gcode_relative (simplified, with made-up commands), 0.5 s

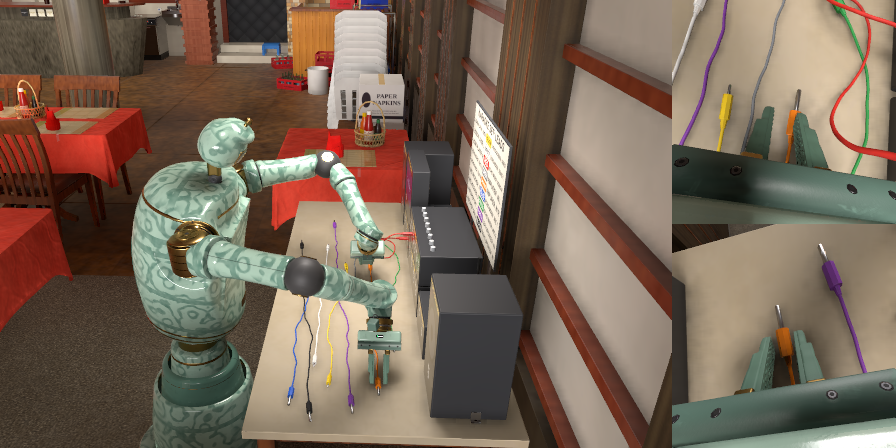R 564 -315 16, 0 -62 -78, -100 -1 1, 23. L 529 268 34, -2 62 -79, 100 3 0, 24. Base. Camera 518 -1492 1013, -5 90 -43, 100 5 0

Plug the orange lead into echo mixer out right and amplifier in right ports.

T1 G91 G1 X-0.5 Y0.3 Z-0.2 A0.0 B0.0 C0.0 S23.5
T2 G91 G1 X11.1 Y0.9 Z-19.2
